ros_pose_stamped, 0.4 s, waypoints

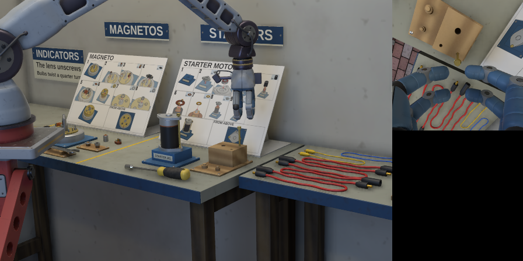R 612 -563 141, 0 -2 -100, 100 -1 0, 20, tips 18 -18 131, 18 18 131, -18 18 130, -18 -18 130. Base. Camera -1269 -725 573, 96 16 -24, 15 -99 -4
pose: {position: {x: 0.6117, y: -0.5625, z: 0.1410}, orientation: {x: 0.712, y: 0.702, z: -0.007, w: 0.007}}
gripper: {position: 0.0197}
thumb: {thumb_x: 0.0183, thumb_y: -0.0182, thumb_z: 0.1307}
index: {index_x: 0.0184, index_y: 0.0175, index_z: 0.1311}
middle: {middle_x: -0.0184, middle_y: 0.0182, middle_z: 0.1303}
ring: {ring_x: -0.0184, ring_y: -0.0182, ring_z: 0.1304}
base: {forward: 0.0000, left: 0.0000, turn_left: 0.000}

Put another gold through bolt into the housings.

pose: {position: {x: 0.6121, y: -0.5639, z: 0.1075}, orientation: {x: 0.730, y: 0.683, z: -0.006, w: 0.006}}
gripper: {position: 0.0195}
index: {index_x: 0.0184, index_y: 0.0172, index_z: 0.1312}
middle: {middle_x: -0.0184, middle_y: 0.0183, middle_z: 0.1302}
ring: {ring_x: -0.0184, ring_y: -0.0183, ring_z: 0.1303}
base: {forward: -0.0001, left: -0.0001, turn_left: 0.000}
